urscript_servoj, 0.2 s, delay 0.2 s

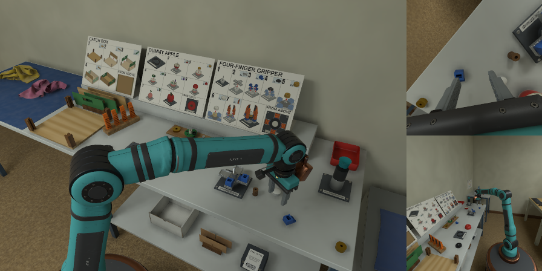R joints -27 13 89 1 78 -11, 705 331 109, -1 1 -100, -61 79 1, 56. Base. Camera 563 -353 891, -13 78 -61, 99 15 -3
servoj([-0.4718, 0.2250, 1.5618, 0.0092, 1.3583, -0.1886])
rq_move(126)
set_base([0.000, 0.000, 0.0000])

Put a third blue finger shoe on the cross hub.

servoj([-0.4155, 0.2873, 1.5563, -0.0007, 1.2949, -0.0930])
